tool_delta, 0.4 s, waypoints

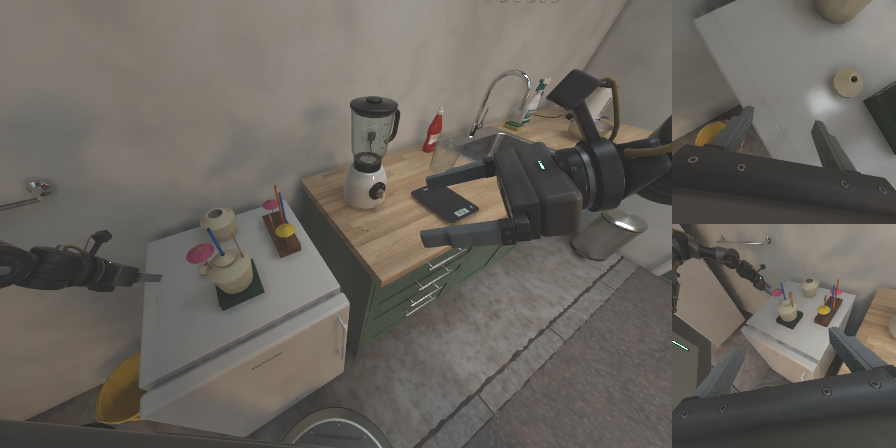R 129 188 228, -82 50 28, 32 0 95, 110. L -556 558 362, 9 87 48, 97 2 -22, 75. Camera 642, 0 70 72, 100 0 0

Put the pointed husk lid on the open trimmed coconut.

R500500500500500500500 L489500503500500498500
